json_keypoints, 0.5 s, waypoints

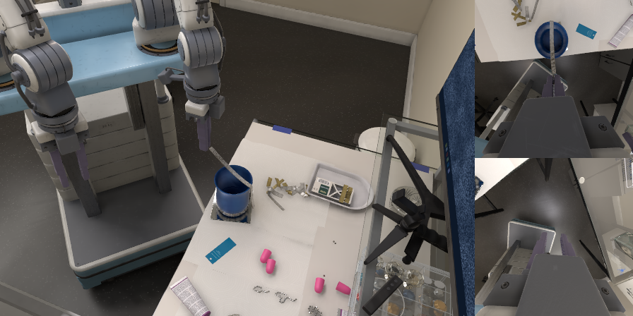R 591 -94 225, 4 -9 -99, 18 -98 10, 28. L 584 179 202, 0 0 -100, 71 -71 0, 2. Camera 1134 -16 808, -60 30 -75, 41 91 3
{"right": {"points": [586.5, -82.3, 344.6, 586.6, -70.2, 222.8, 595.1, -117.0, 227.5]}, "left": {"points": [583.8, 178.3, 322.4, 591.6, 170.9, 202.4, 576.0, 186.5, 202.4]}}

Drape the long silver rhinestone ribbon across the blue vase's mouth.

{"right": {"points": [586.7, -82.4, 344.6, 587.0, -70.2, 222.8, 595.5, -116.9, 227.5]}, "left": {"points": [556.3, 153.9, 233.3, 563.2, 146.9, 113.2, 548.9, 161.1, 113.3]}}
